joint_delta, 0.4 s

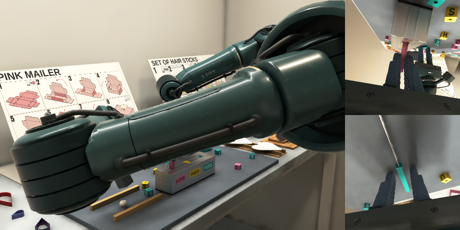R joints 96 11 -121 66 -83 88 -25, 532 -160 29, -9 -42 -90, 98 -21 0, 25. L joints 64 57 -79 108 126 -43 -65, 422 76 96, 0 -87 -49, 100 1 0, 8. Torso joints 338. Base. Camera -101 686 370, 63 -75 -22, -76 -65 1

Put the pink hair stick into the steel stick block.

R500500500501499499501481 L494501500501498508498517 B500500500
